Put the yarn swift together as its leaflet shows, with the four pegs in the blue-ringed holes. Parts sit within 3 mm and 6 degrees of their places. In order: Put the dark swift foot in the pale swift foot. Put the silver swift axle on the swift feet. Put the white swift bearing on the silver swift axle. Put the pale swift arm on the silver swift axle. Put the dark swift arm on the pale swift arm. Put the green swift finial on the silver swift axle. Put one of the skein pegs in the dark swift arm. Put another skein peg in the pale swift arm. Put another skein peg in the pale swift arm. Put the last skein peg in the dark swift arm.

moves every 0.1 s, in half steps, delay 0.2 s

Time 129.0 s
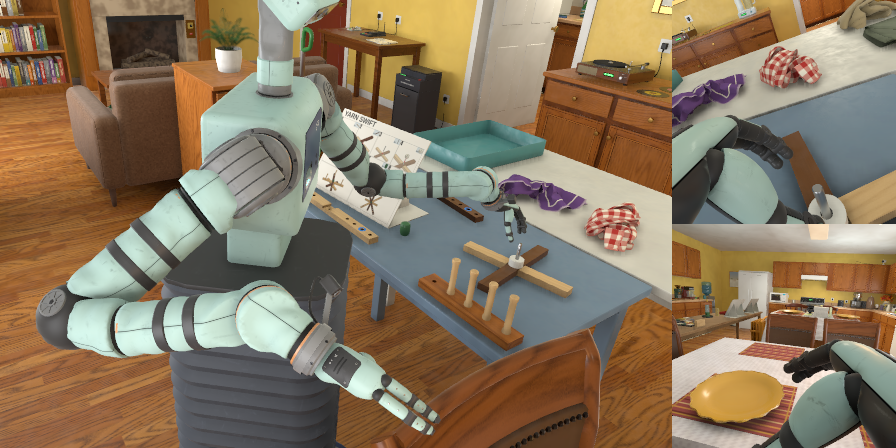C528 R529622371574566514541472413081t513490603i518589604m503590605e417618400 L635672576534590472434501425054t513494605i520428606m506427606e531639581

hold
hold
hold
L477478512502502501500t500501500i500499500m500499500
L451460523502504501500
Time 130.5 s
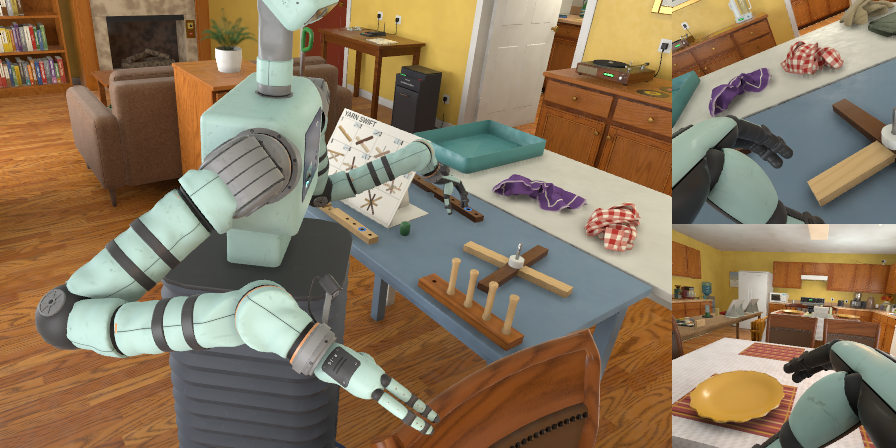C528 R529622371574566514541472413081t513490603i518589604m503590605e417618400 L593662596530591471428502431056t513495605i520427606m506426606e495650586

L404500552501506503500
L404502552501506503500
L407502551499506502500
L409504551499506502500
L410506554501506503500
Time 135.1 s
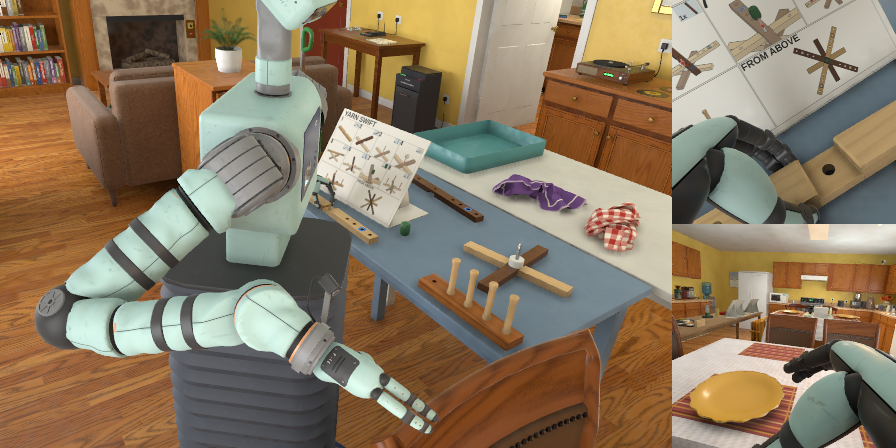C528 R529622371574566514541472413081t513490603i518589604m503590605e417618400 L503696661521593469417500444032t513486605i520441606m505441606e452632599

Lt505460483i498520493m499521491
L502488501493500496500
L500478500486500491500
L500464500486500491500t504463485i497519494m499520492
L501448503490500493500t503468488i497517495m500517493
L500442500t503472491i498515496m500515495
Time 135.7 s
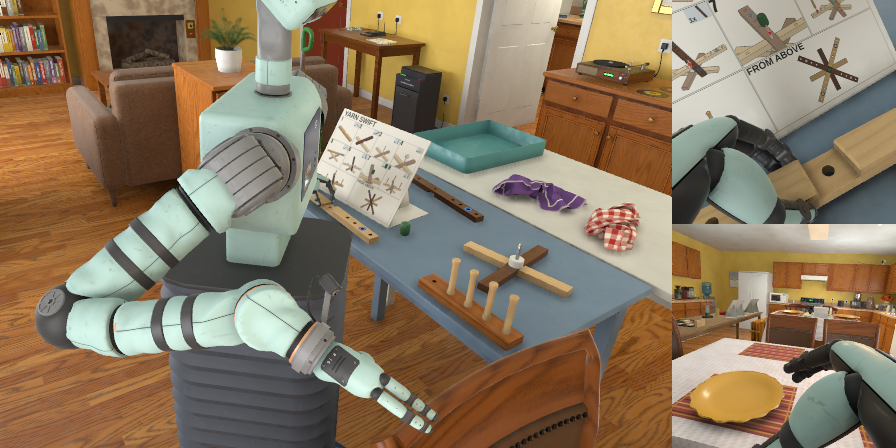C528 R529622371574566514541472413081t513490603i518589604m503590605e417618400 L503693661525590463417500444030t513484605i521442605m505442605e453631600

L501448498t502475492i499514496m501514495
L503468499t501477494i499512497m500512496
Lt501479494i499511497
L503496499t501479495m499511496
Lt502478494m499512496
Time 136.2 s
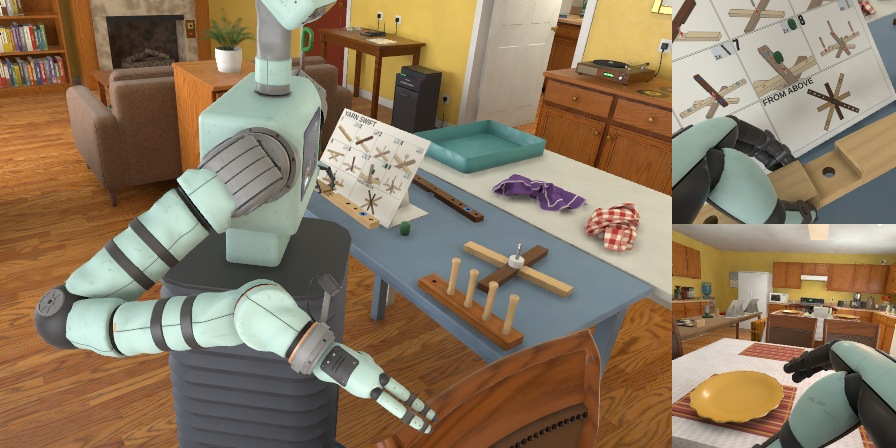C528 R529622371574566514541472413081t513490603i518589604m503590605e417618400 L503682661527588460417500444030t512485605i520442606m506442605e448627601

L503492499t504468489i498516495m499516494
L511466491t505463485i498518494m499519492
L524440482t505461484i498519493
L545434470
L561438458498498499500t505463485
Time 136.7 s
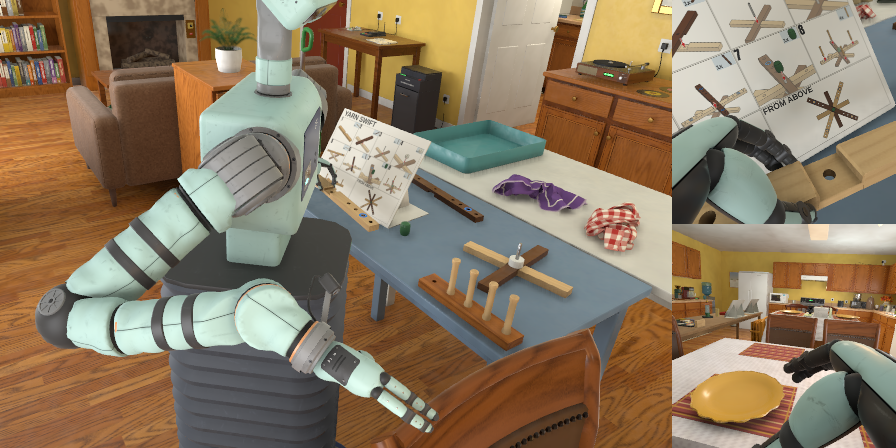C528 R529622371574566514541472413081t513490603i518589604m503590605e417618400 L505678660527588460417500444030t512484604i520442605m506442605e446626601

L572444451t505465487i497517494m498518492
L577452448499498497500t504470490i497514496m499516494e494496498
L577460448499496497500t504473492i497513496m499514495e502502501
L579462447498494499500t503475493i498512497m500513496e506500508
L580466445498492499500t503477494i499511497m499512496
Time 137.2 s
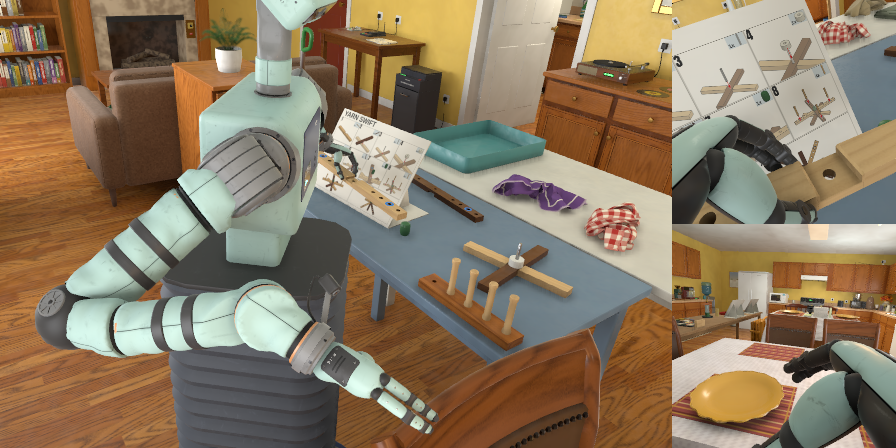C528 R529622371574566514541472413081t513490603i518589604m503590605e417618400 L522663648528588461418500442030t513484604i520442605m506442605e441621600

L580470445499492497500t502478494m499511496
L580472445499490497500t502478495i499511497
L580476445498488499500t503471491i498514496m499515495e538520512
L582478444500488500500t504465487i498517494m500517493e550530509
L582478444501488498500t504464486i498518494m500518493e556532509
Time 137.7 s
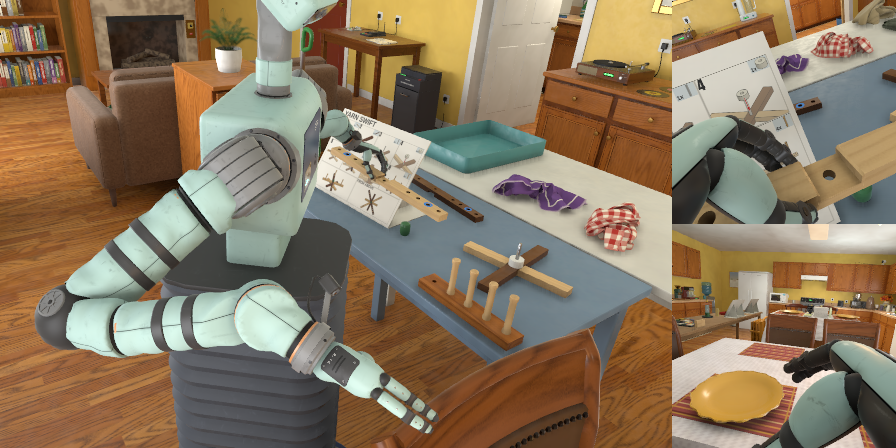C528 R529622371574566514541472413081t513490603i518589604m503590605e417618400 L544656633531588463424500436031t513485605i520442606m505442605e445622604

L582482444499486497500t504463485m500518492e563536507
L583484442498482499500i498518494e574540504
L582484444498482499500t504464486e583540496
L582486444498482499500t504466488i498517495m498517493e589540490
L583488442501480498500t503470490i498514495m498515494
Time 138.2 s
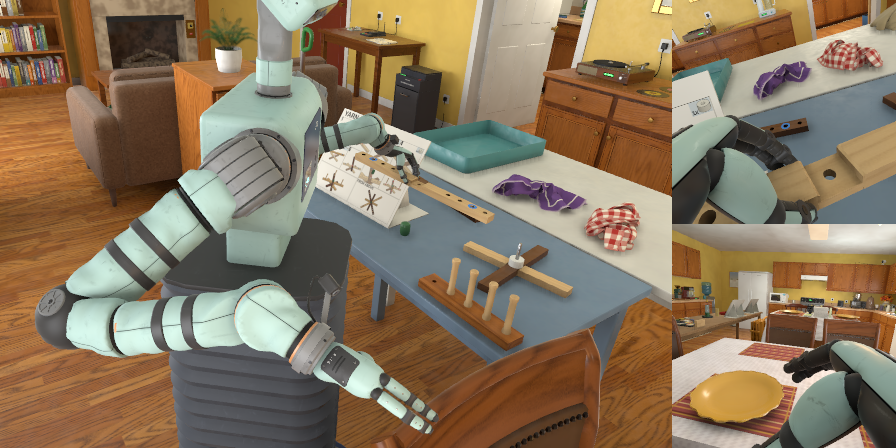C528 R529622371574566514541472413081t513490603i518589604m503590605e417618400 L567652617536587468434500425030t513484604i520442605m507442605e462632606

L581492441501478498500t503474492i498512496m498513495
L581494441498476499500t503477494i498511497m499512496
L581496441498476499500t503479495i499510498m499511497
L581500441501474498500m499511496
L580502443501472498500t502473492i498513496m499513495
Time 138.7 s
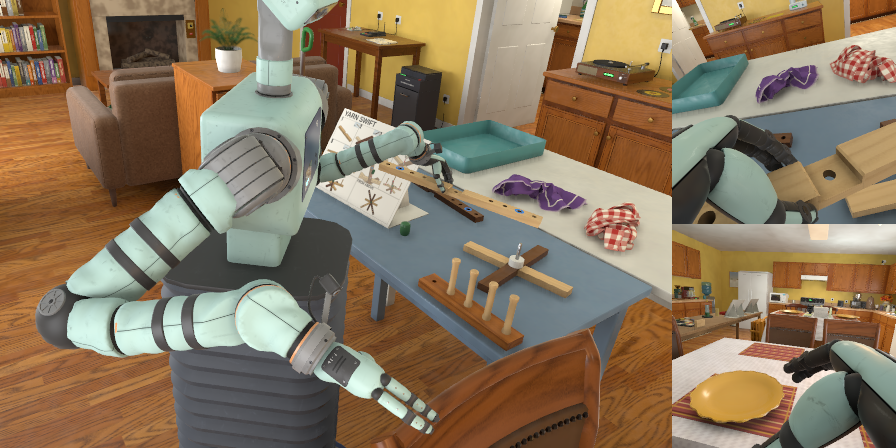C528 R529622371574566514541472413081t513490603i518589604m503590605e417618400 L590650602543587476451500413030t513485604i520442605m506442605e489643599

L580506443501472498500t503469490i498515495m499515494
L579512441500472500500t503466488i498516494m499516493e590500433
L578520443498470499500t504463486i498518494m499517493
L575526446499470497500t504462485m500518493
L570538448501470498500
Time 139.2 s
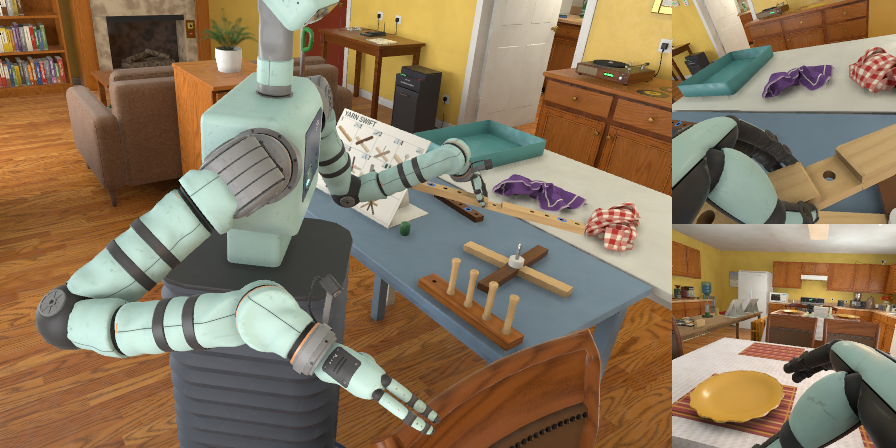C528 R529622371574566514541472413081t513490603i518589604m503590605e417618400 L615654584549587490479500402030t513485604i520442605m504443605e522646576

L562550454501474498500t504463486
L541550469501482498500t504465487i498517494m498517492e539480470
L517546484499490497500t503469490i498515495m498516494
L506536495498496499500t503473492i498513496m499514495
L500522500498498499500t502475493i498512497m500512496
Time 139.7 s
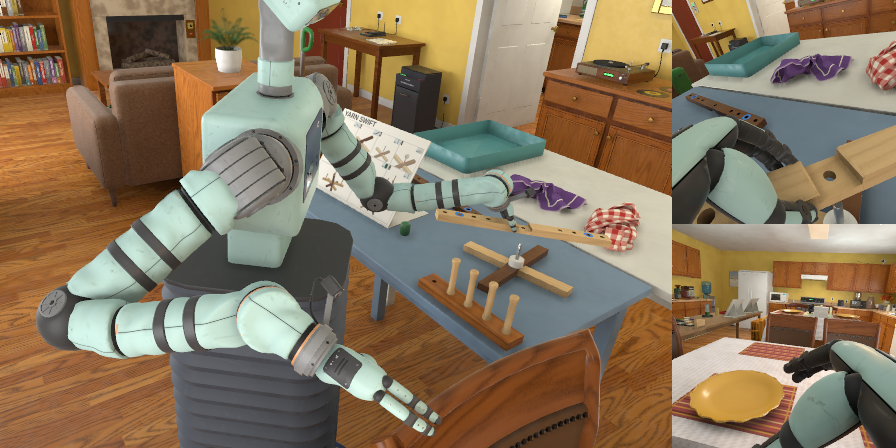C528 R530622371574566514542472413081t513490603i518589604m503590605e417618400 L630666574551586501500502400030t513485604i520442605m505442605e535641564

L497508501t502476494i499511497m500511496
L497502501t502477494
Lt502474493i499512497m500512496
Lt503470491i498514496m499514495
Lt503466489i498516495m499516494
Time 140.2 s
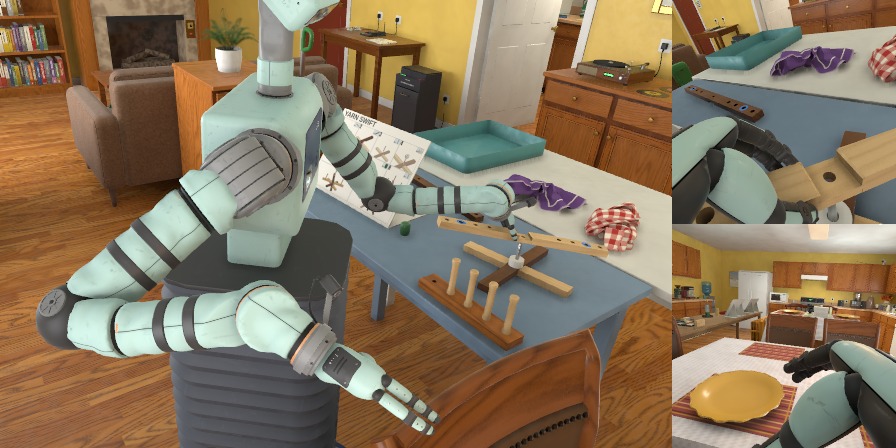C528 R529622371574566514541472413081t513490603i518589604m503590605e417618400 L631670574551586501501501400030t513485604i520442606m506442605e536641564

Lt503466488m499516493
L497494503
L495494503t503467489
hold
hold
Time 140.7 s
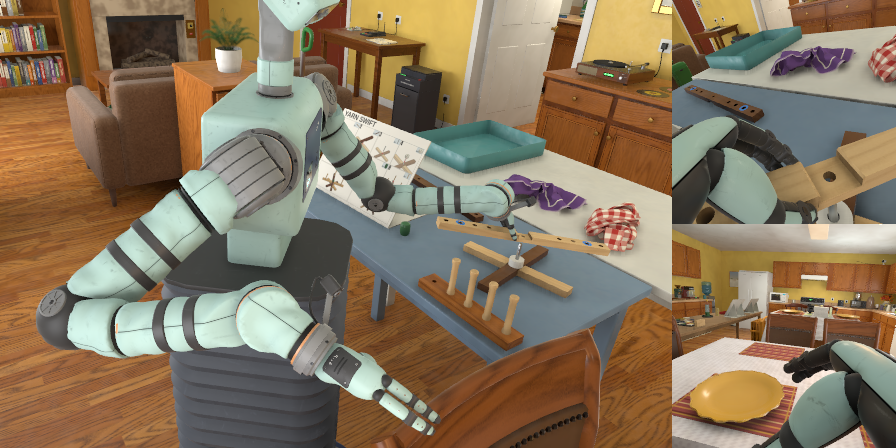C528 R529622371574566514541472413081t513490603i518589604m503590605e417618400 L630669574551586501501501400030t513485604i521442606m506442605e536641564

Lt504469490i498515495m499515494
hold
L497500501501500496500t503471491i498513496m499514495
L497504503502500488500
L497506503501500484500
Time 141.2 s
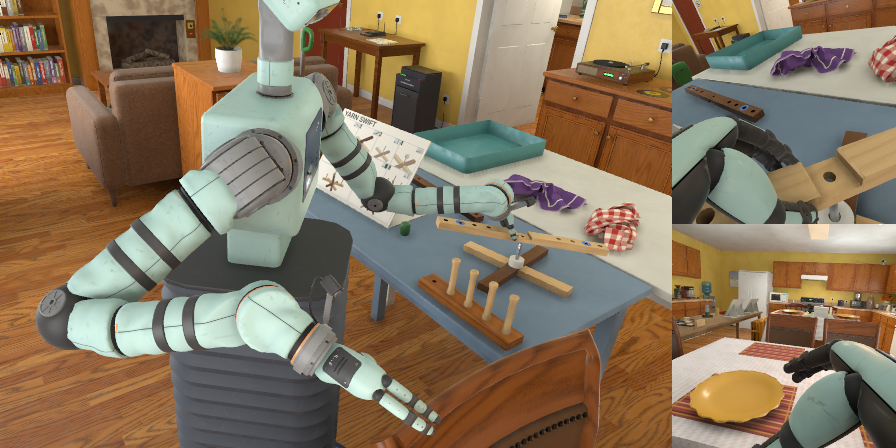C528 R529622371574566514542472413081t513490603i518589604m503590605e417618400 L630669574551586501501501400030t513485605i521443606m505442605e535641564

L496506501501500484500
L496504501500500487500
hold
hold
hold
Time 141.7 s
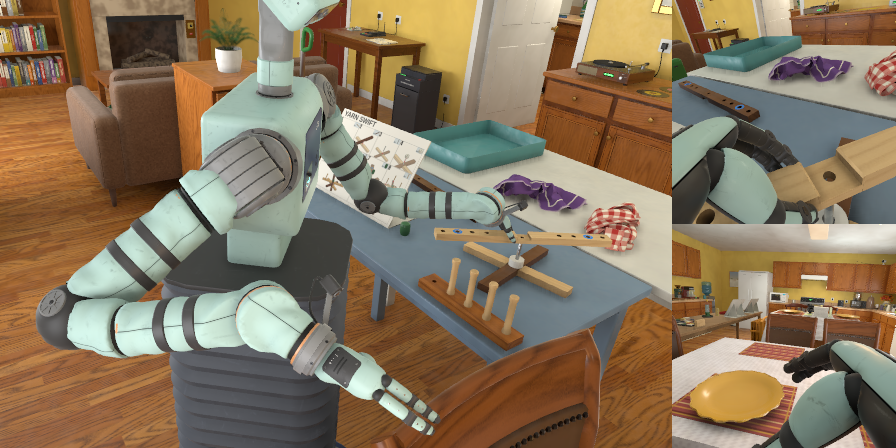C528 R529622371574566514541472413081t513490603i518589604m503590605e417618400 L630672574561579502501502400030t513485605i520442606m505442605e531643566

L498504499
L499510497
L498510499
L497506501
L497504501
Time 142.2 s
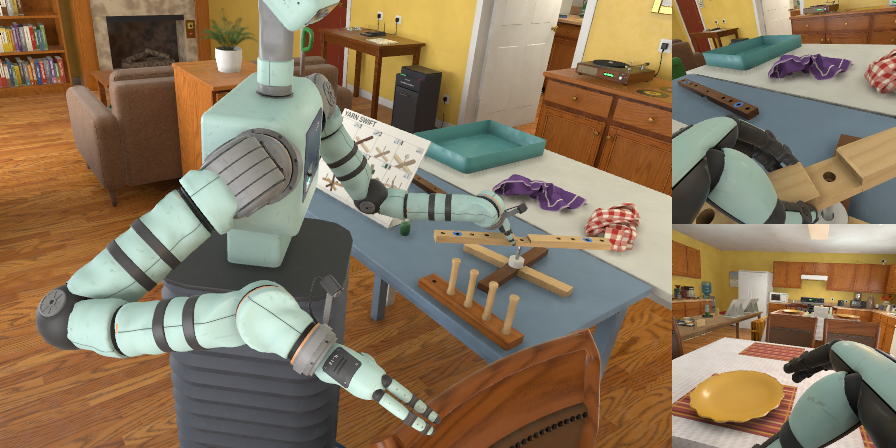C528 R529622371574566514541472413081t513490603i518589604m503590605e417618400 L630674574561579502501502400030t513485605i520442606m505442605e531643566

hold
hold
L500496500
hold
hold
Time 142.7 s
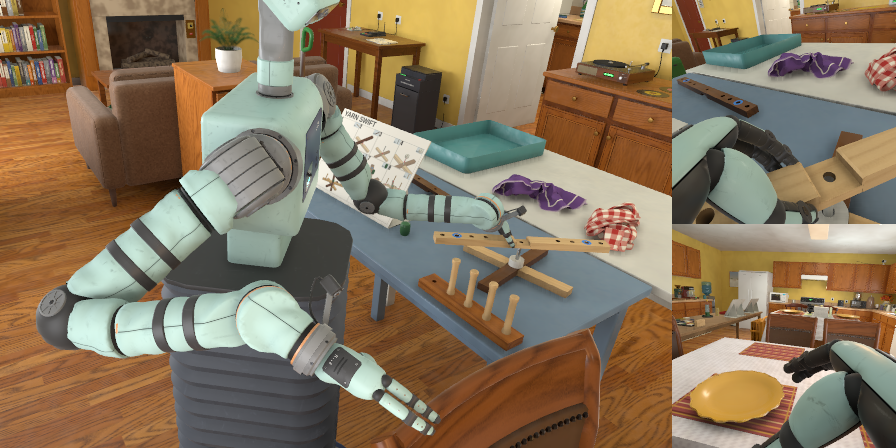C528 R529622371574566514541472413081t513490603i518589604m503590605e417618400 L630675574561579502501502400030t513485605i520442606m505442605e531643566

L497496501
L497498501
L497512501501500498500
L495528503503502497500
L495534503e499498510
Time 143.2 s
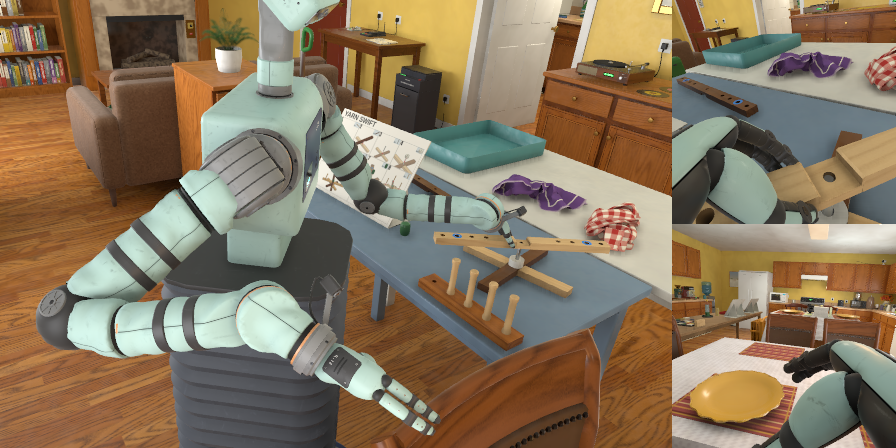C528 R529622371574566514541472413081t513490603i518589604m503590605e417618400 L630676574561579502501502400030t513485605i520442606m505442605e531643566

L497532501e502496507
L499524502
L498514499
L498506499
L497502501
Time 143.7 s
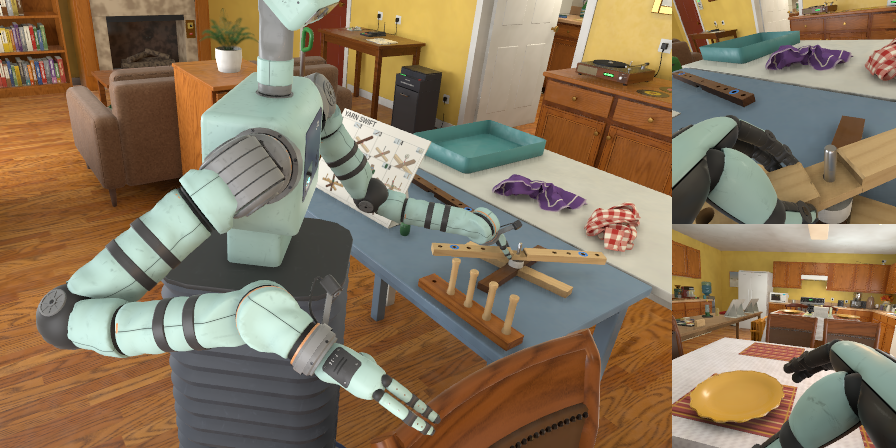C528 R529622371574566514541472413081t513490603i518589604m503590605e417618400 L630685574562578503500503400030t513485605i520442606m505442605e531643567

hold
hold
hold
Lt501485497i499507498m500507498
Lt499500500i500501500m500501500
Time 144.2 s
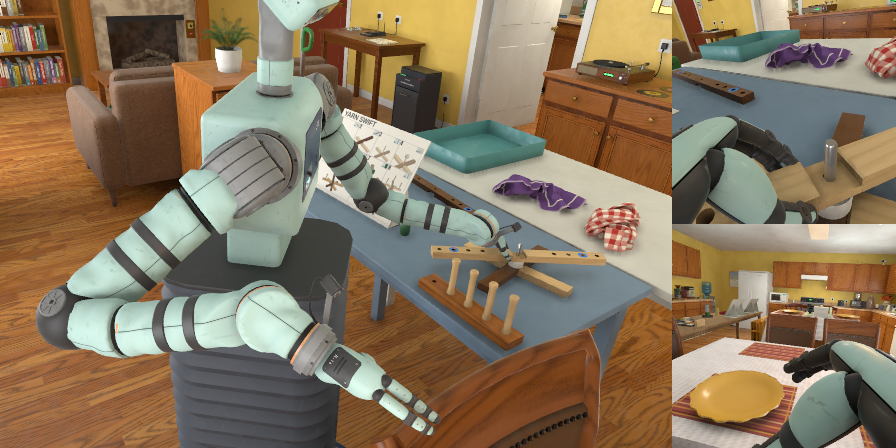C528 R529622371574566514541472413081t513490603i518589604m503590605e417618400 L630686574562578503500503400030t513485605i520442606m505442605e531643566

L500498500t500501500i500499500m500499500
Lt500501500i500498500m500498500
Lt500501500i500498500m500498500
Lt500502500i500497500m500497500
Lt500506500i500491500m500492500
Li500490500m500490500
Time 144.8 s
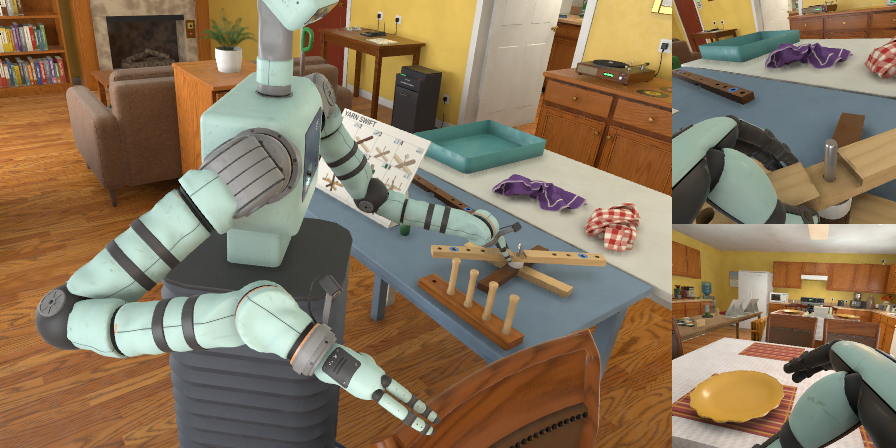C528 R529622371574566514541472413081t513490603i518589604m503590605e417618400 L630686574562578503500503400036t512488605i520440606m505440606e531643566

Lt500503500
hold
hold
hold
L499482502t501499500
L499456502
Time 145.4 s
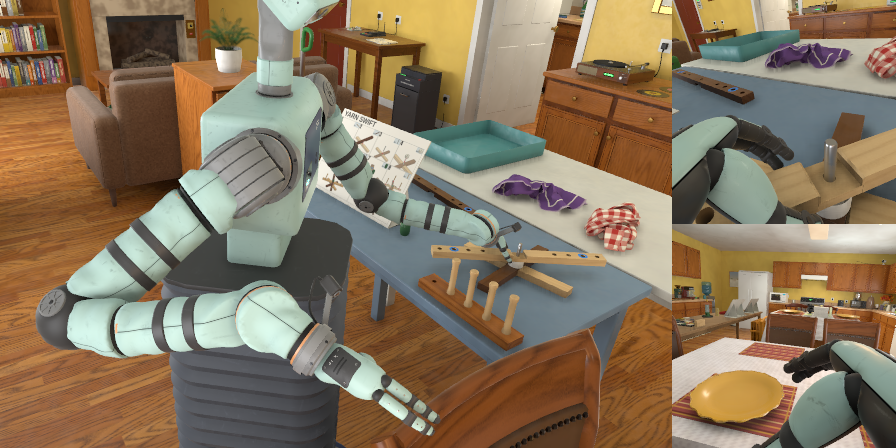C528 R529622371574566514541472413081t513490603i518589604m503590605e417618400 L630686574562578503500503400051t512493605i520430606m505430606e531643566

L497438501t500499500
L497430501
L497420503e501500503
L494408506500500500500e505498504
L488402511e504498499
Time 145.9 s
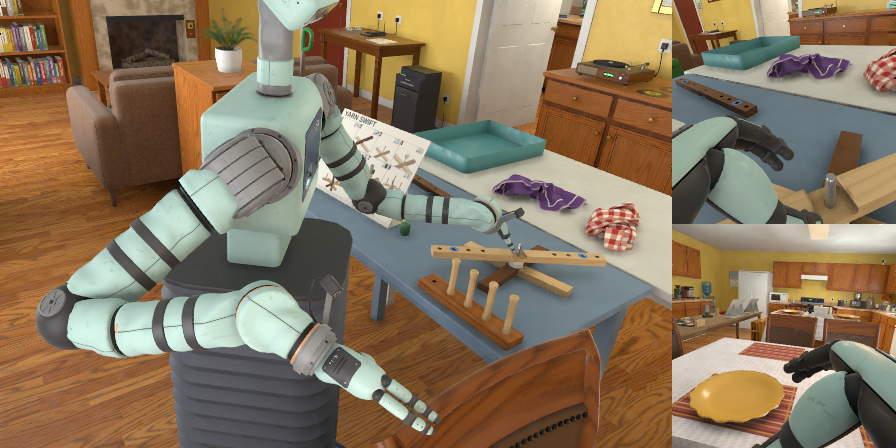C528 R529622371574566514541472413081t513490603i518589604m503590605e417618400 L630674574562578502500503400050t513492605i520429606m505429606e530644566

L483398516e506496495
L475400520e506498495
L467404525e505498497
L459410531e503500497
L453416538e501500498
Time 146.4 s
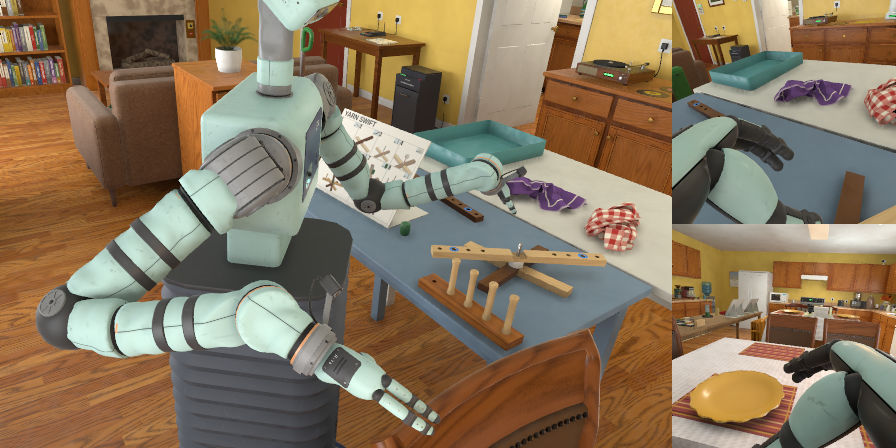C528 R529622371574566514541472413081t513490603i518589604m503590605e417618400 L625647577562578502500502400050t512492605i520429606m505429606e531643566

L445424544e498500499
L439430548e497500503
L433440553e494502506
L428452557e489506507
L433470553e484508510
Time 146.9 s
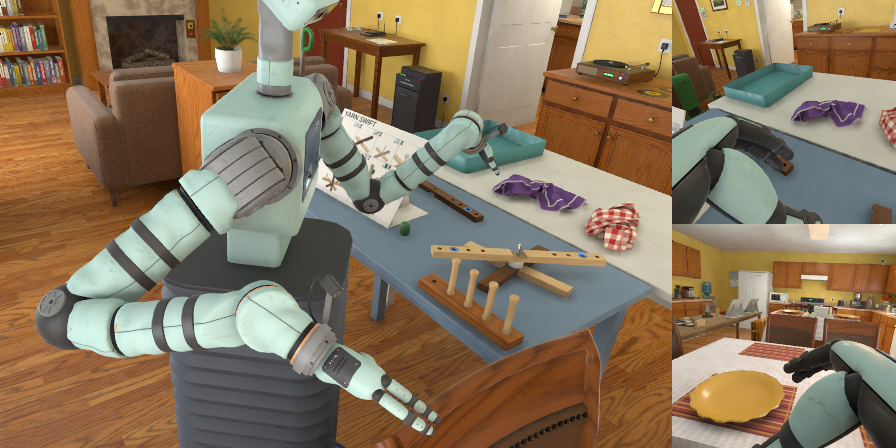C528 R529622371574566514542472413081t513490603i518589604m503590605e417618400 L612625588562578502500502400050t512492605i520429606m505429606e531644566

L445492542e475512513
L465502527
L486502512
hold
L501498503
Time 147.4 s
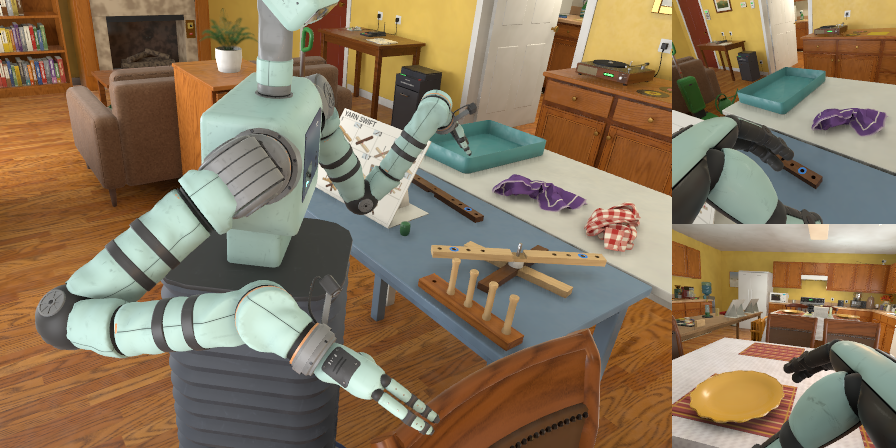C528 R529622371574566514541472413081t513490603i518589604m503590605e417618400 L595619600562578502500503400050t512492605i520429606m505429606e525646569

hold
L501486511
L502464528
L507454552
L511462579e526468552
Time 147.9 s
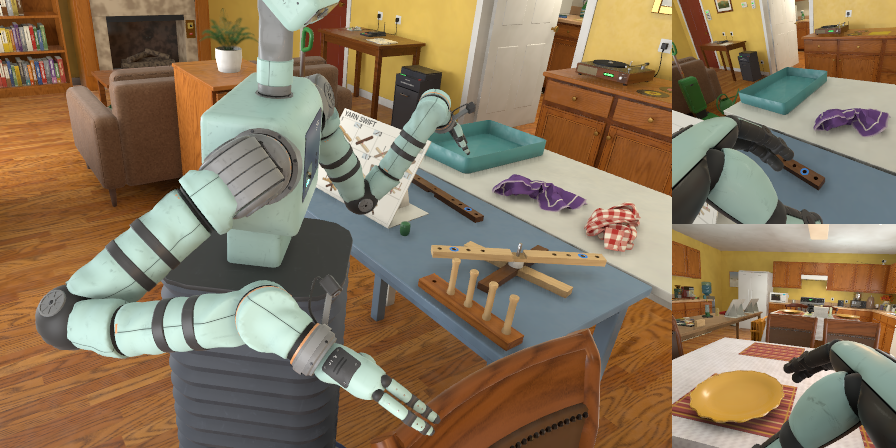C528 R529622371574566514541472413081t513490603i518589604m503590605e417618400 L596618601562579502500503400050t512492605i520429606m505429606e526646570

L511480587e505474566
L506498575e489484557
L503504551
L500500521
L499498504
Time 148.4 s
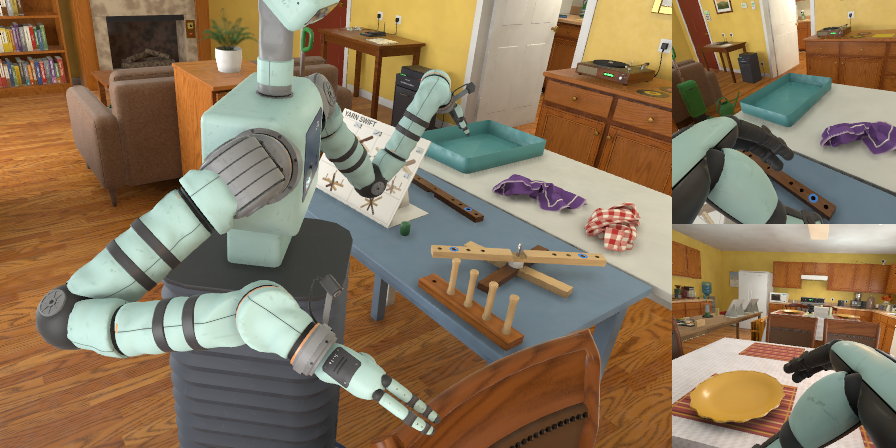C528 R529622371574566514542472413081t513490603i518589604m503590605e417618400 L598611620562579502500502400050t512492605i520429606m505429606e531639582

hold
hold
hold
L500498500
hold
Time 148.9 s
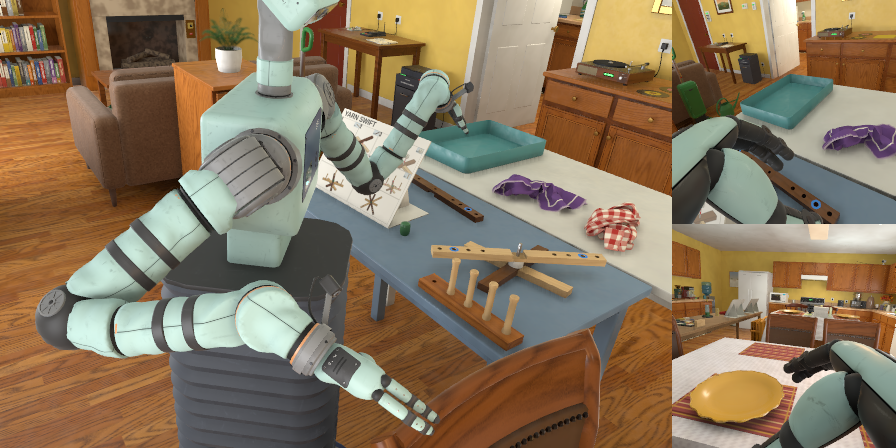C528 R529622371574566514541472413081t513490603i518589604m503590605e417618400 L598612623562578502500503400050t512492605i520429606m505429606e530638584

L501498498
hold
hold
hold
hold
B498501499
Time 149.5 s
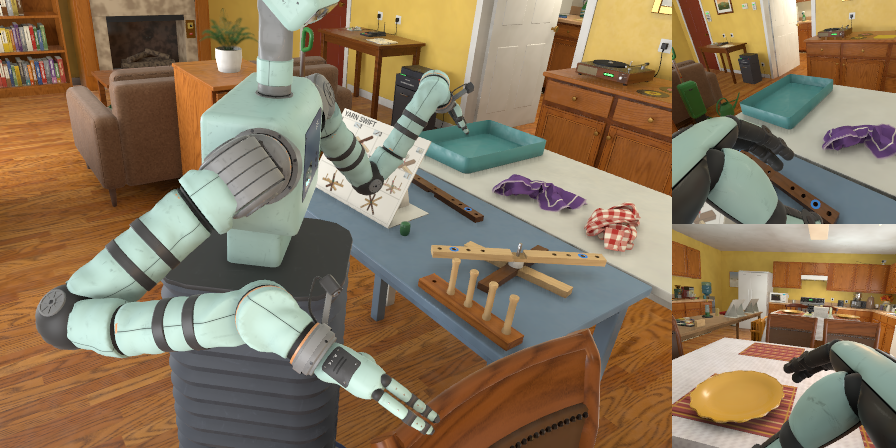C528 R529622371574566514541472413081t513490603i518589604m503590605e417618400 L598612622562578502500503400050t512492605i520429606m505429606e530639584

B495504498
B492507497
B488509495
B485512494
B482515493
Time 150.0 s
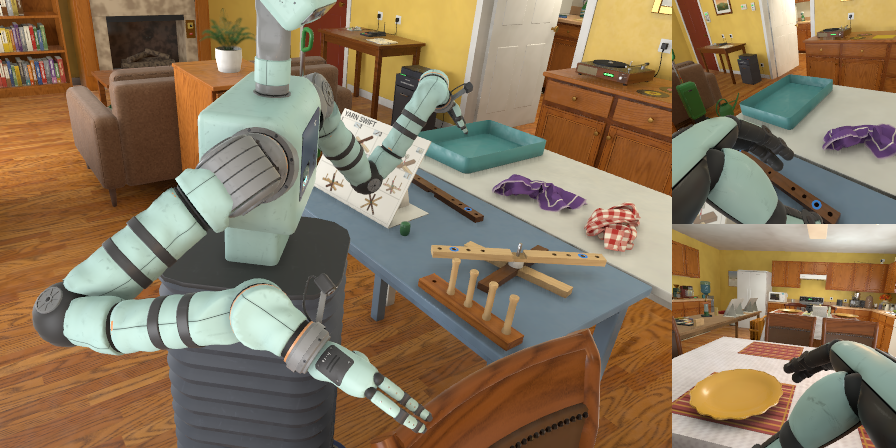C528 R525623373574566513541472413081t513490603i518589604m503590605e413618404 L597612624562579502499503400050t512492605i520429606m505429606e528639586

B478518491
B475520489
B472522488
B469525487
B466528486
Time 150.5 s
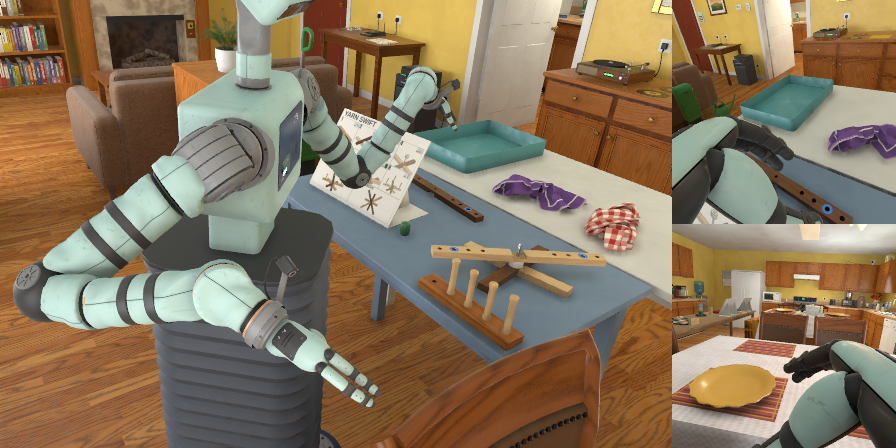C528 R511622382574566511538472412081t513490603i518589604m503590605e402618415 L591612630562579500496503400050t512492605i520429606m505429606e522639594

B464530485
B461532484
B458534483
B456536482
B455537481
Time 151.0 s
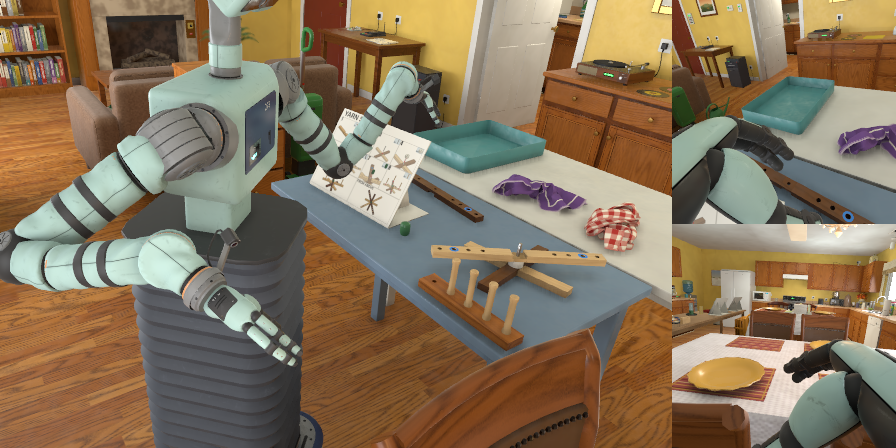C528 R487622399575566507533472410081t513490603i518589604m503590605e380618437 L581612643562579496490503401050t512492605i520429606m505429606e510639609

B453539480
B450541479
B449542479
B448543478
B446544477
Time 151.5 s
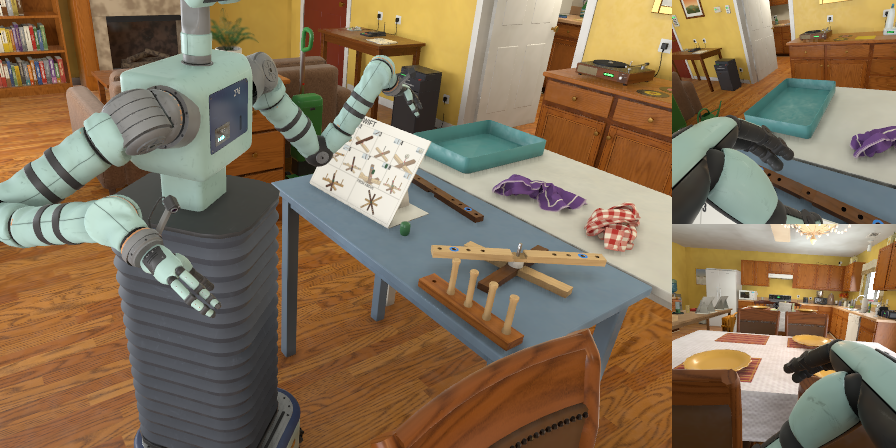C528 R456622424575566501526472407081t513490603i518589604m503590605e353618469 L569612659561579492483503402050t512492605i520429606m505429606e496639631

B445545477
B445546477
B444546477
L501500503 B443546477
B443547476
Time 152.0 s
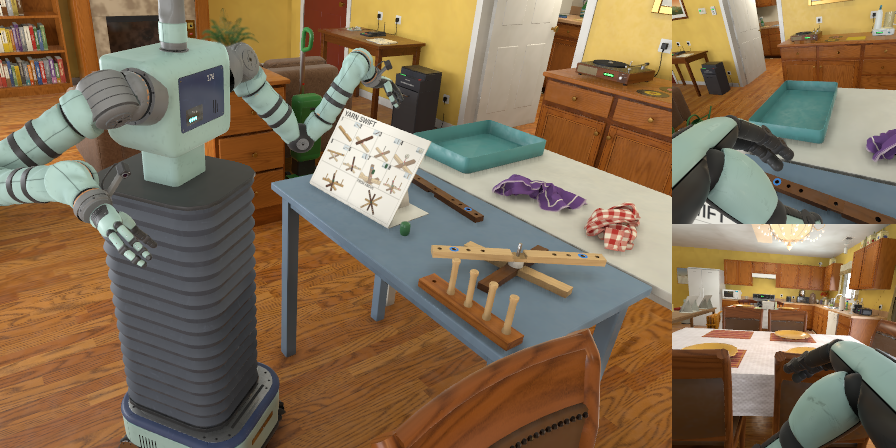C528 R423622456575566494517472406081t513490603i518589604m503590605e325618509 L556612680560578486474503403050t512492605i520429606m505429606e481639658

B444547476
B444547477
B444547477
B445546477
B445545477
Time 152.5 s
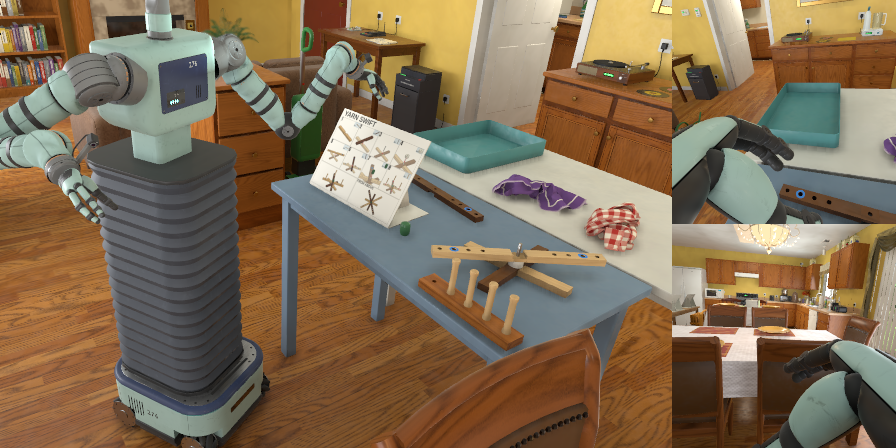C528 R389622495574566487508472404081t513490603i518589604m503590605e295618563 L544612705559578480464503407050t512492605i520429606m505429606e466639694

B446544477
B448543478
B449542479
B451541479
B453539480
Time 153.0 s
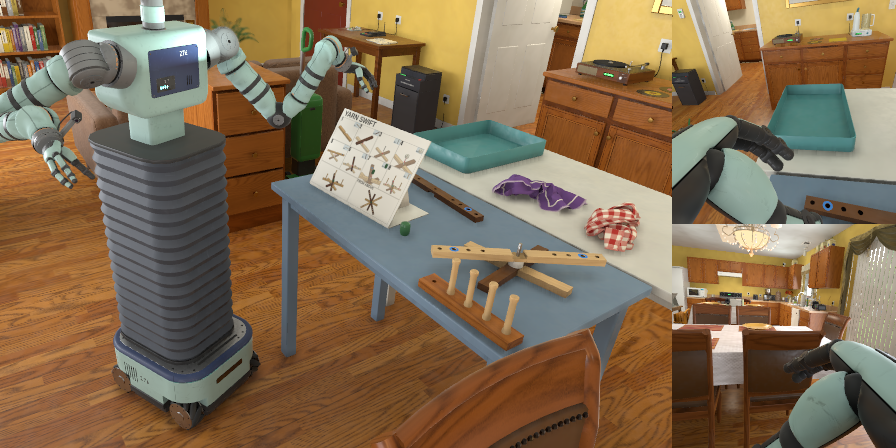C528 R366622528573566481500472404081t513490603i518589604m503590605e279618598 L537612725557578475457503410050t512492605i520429606m505429606e459639717

B454537481
B456536482
B459534483
B461531484
B464529485
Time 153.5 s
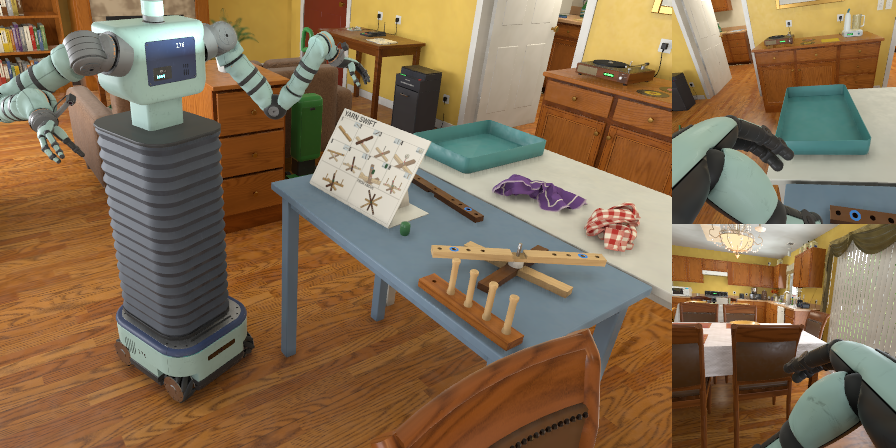C528 R346622561571566475493472404081t513490603i518589604m503590605e265618638 L531612744555578471450503413050t512492605i520429606m505429606e453639742

B467528486
B469525487
B472522489
B475520490
B478518491
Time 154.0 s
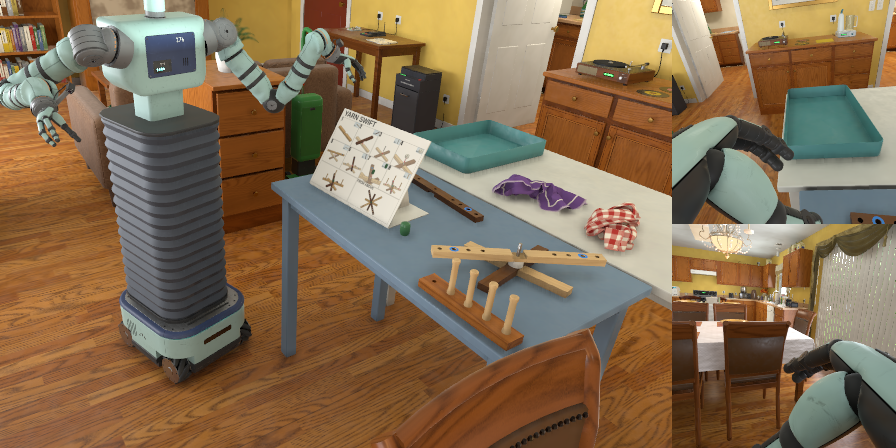C528 R333622586569566471488472405081t513490603i518589604m503590605e256618669 L528612759553578468446503416050t512492605i520429606m505429606e450639762

B482515492
B485512494
B489509495
B492506497
B495504498
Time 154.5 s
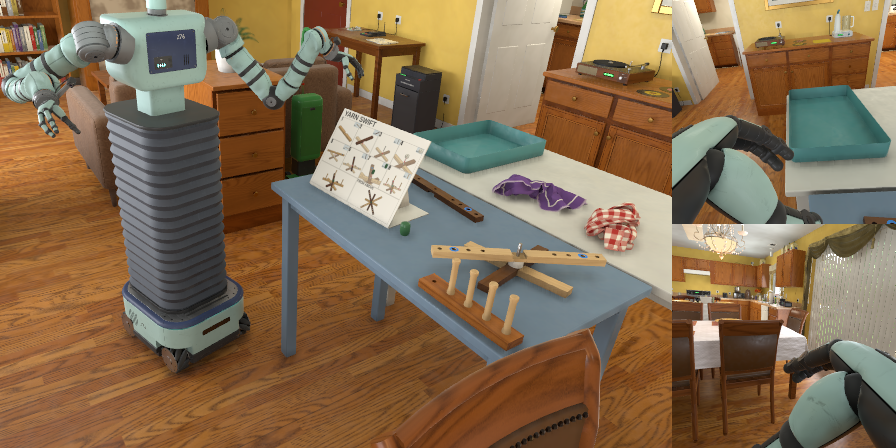C528 R327622600569566469485472405081t513490603i518589604m503590605e251618687 L527612767552578466443503418050t512492605i520429606m505429606e448639773

B498503498
B500506495
B499514488
B499524479
B499534472
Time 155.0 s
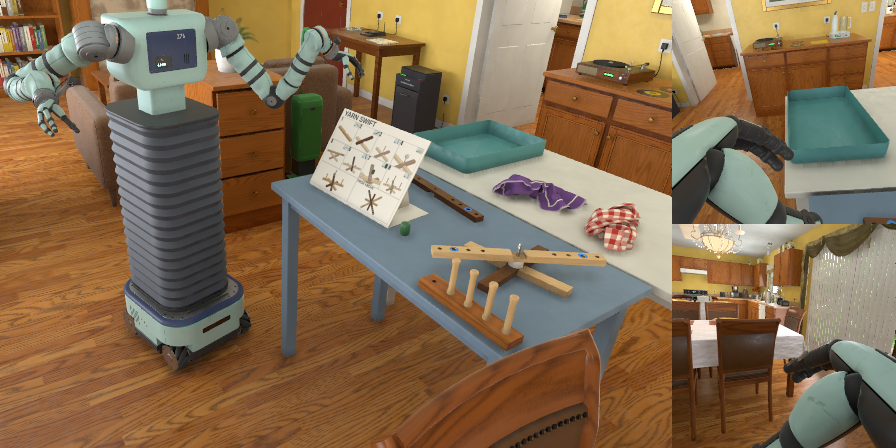C528 R325623603568566468483472405081t513490603i518589604m503590605e251618692 L528611767552578466442503419050t512492605i520429606m505429606e449639776

B498542465
B498549459
B498555454
B498560450
B499564446
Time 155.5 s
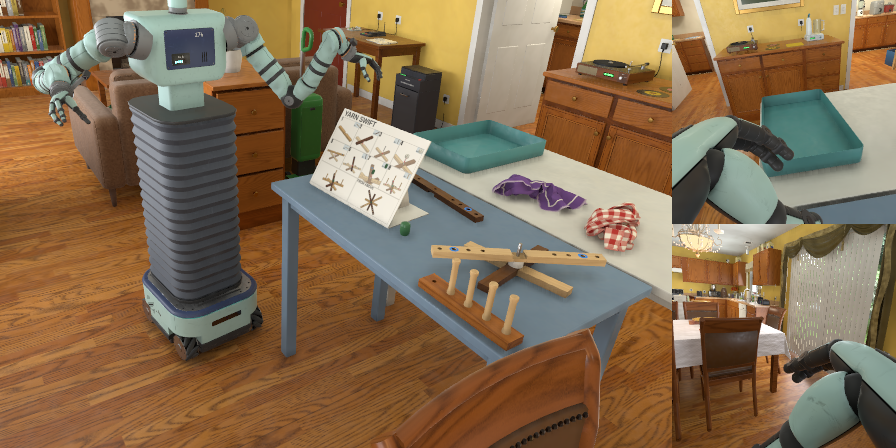C528 R323622626563566460471472409081t513490603i518589604m503590605e260618720 L546612762547578459432503427050t512492605i520429606m505429606e467639780

B499566444
B498567444
B498567445
B498564446
B498561449
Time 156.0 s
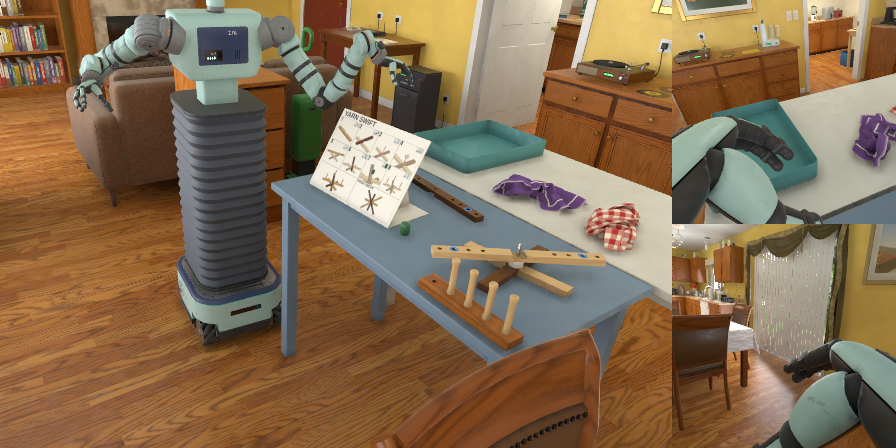C528 R326622661553566447452472417081t513490603i518589604m503590605e283618765 L572612747537578450418503443050t512492605i520429606m505429606e498639781

B499557453
B499551457
B498544463
B498536470
B499527477
